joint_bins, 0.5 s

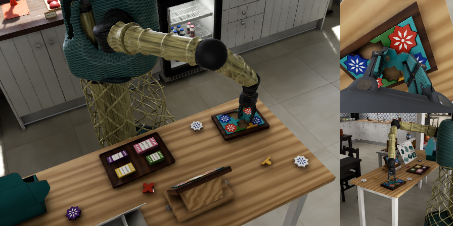R joints 104 22 40 104 -85 -44 -7, 683 -85 828, 0 0 -100, 99 -16 0, 48. Torso joints 765. Base. Camera 757 -1415 2134, -25 67 -70, 95 29 -6

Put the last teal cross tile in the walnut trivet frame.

127 127 128 126 128 128 125 132 128 128 128 128
